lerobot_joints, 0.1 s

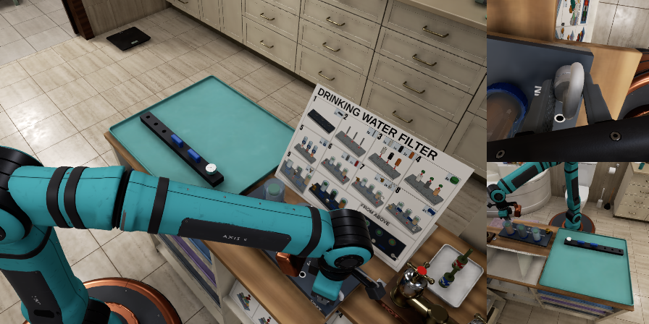R joints 57 5 105 0 71 -152, 403 -528 65, 0 0 -100, -100 -9 0, 29. Camera 48 -571 844, 55 38 -74, 54 -84 -3
{"j1.pos": 57.1, "j2.pos": 4.6, "j3.pos": 104.6, "j4.pos": 0.2, "j5.pos": 70.6, "j6.pos": -152.3, "grip.pos": 26}

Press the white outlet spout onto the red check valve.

{"j1.pos": 57.1, "j2.pos": 4.6, "j3.pos": 104.6, "j4.pos": 0.1, "j5.pos": 70.7, "j6.pos": -152.3, "grip.pos": 0}
